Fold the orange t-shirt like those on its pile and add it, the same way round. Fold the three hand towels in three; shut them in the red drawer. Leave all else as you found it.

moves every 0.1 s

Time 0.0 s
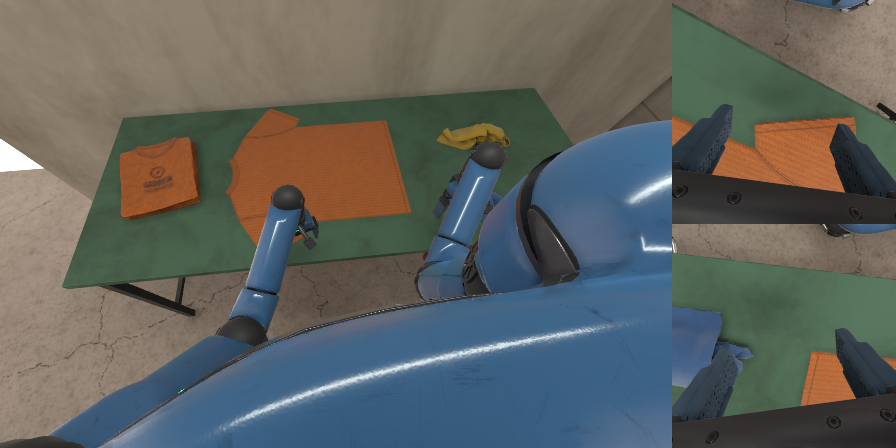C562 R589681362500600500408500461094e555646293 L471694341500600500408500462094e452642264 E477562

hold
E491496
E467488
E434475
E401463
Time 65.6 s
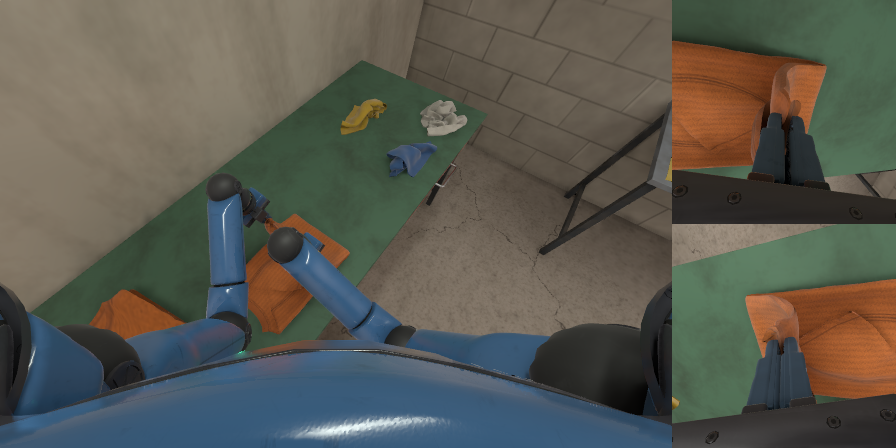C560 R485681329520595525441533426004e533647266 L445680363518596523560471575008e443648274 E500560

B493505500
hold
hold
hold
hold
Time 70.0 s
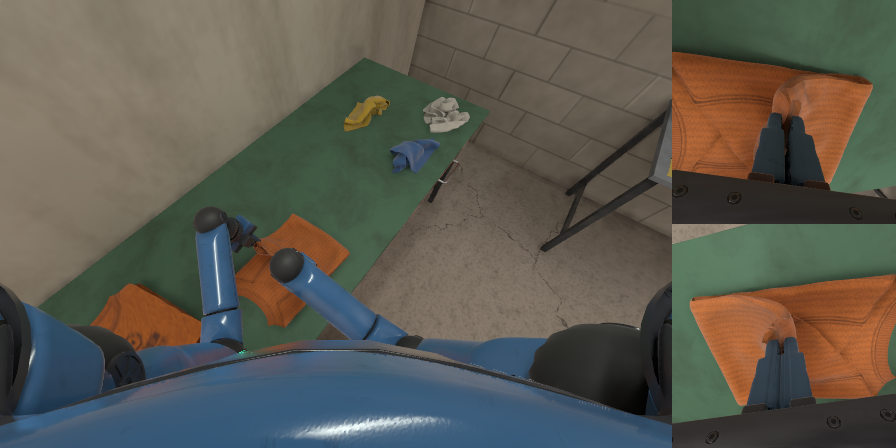C560 R476693320505598522438520424004e537649261 L434697351518595523559470575008e443650260 E500560

R509500510 L508499510 B490508500
R508499511 L508499511 B489509500
R509499511 L509500511 B488509499
R509499511 L509500512 B488509499
R510500512 L510499512 B487510500
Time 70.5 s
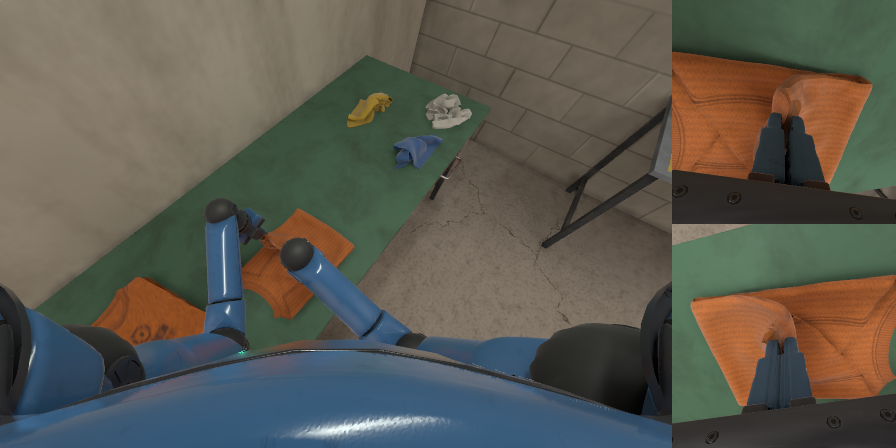C560 R481693325505598522438520424004e538649261 L439697357518595523559470575008e442649265 E500560

R510500512 L510499512 B487510500
R510500512 L509500513 B487510500
R509499512 L509499512 B488510500
R509499512 L509499512 B488509500
R509500511 L509500512 B489509500
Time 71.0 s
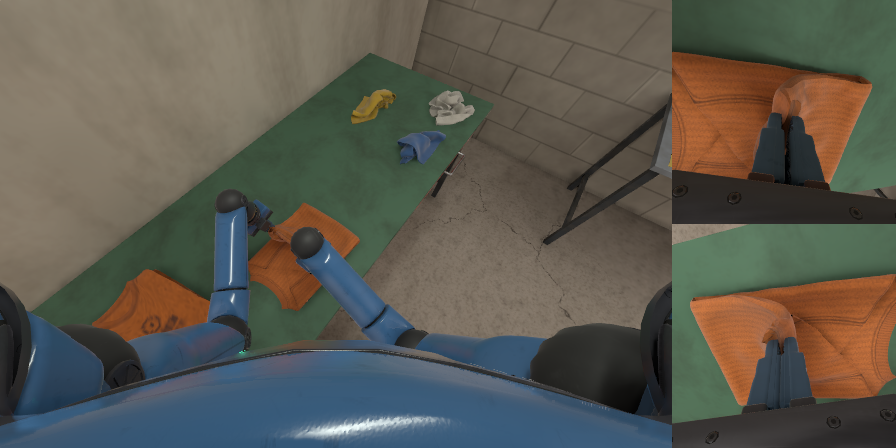C560 R486693332505597522438520424004e538648263 L444696364518595523559470575008e442648271 E500560

R509500510 L509500510 B489508500
R508500509 L508499510 B490508499
R508500508 L507500509 B491507499
R507500508 L506499508 B492506500
R505500507 L505499506 B493505500
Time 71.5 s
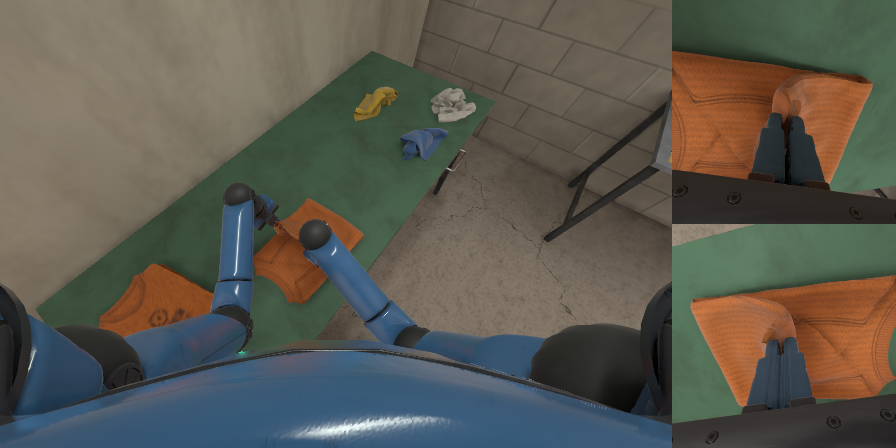C560 R490693338505597522438520424004e539648265 L449697369518595523559470575008e443647276 E500560

R504499505 L504500505 B495504500
R503499504 L503500504 B496503500
R502500503 L502500503 B497502500
hold
R501499500
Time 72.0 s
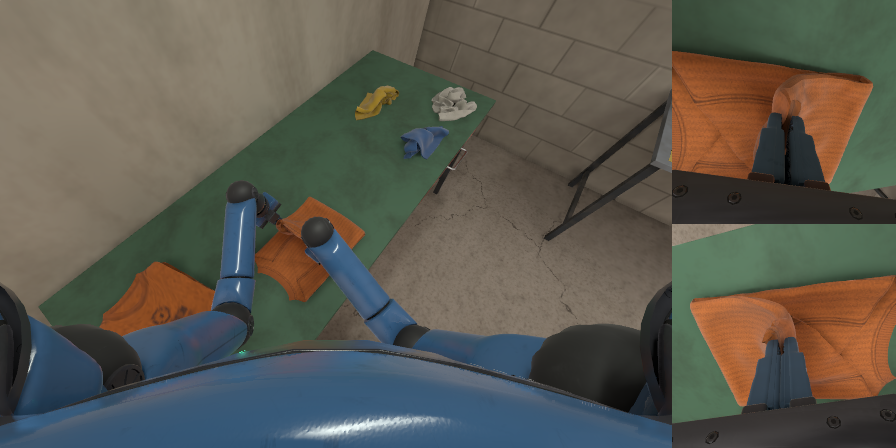C560 R491693339505597522438520424004e539648266 L450697370518595523559470575008e443646277 E500560

hold
hold
hold
hold
hold
R494508493499500500500 L495506495
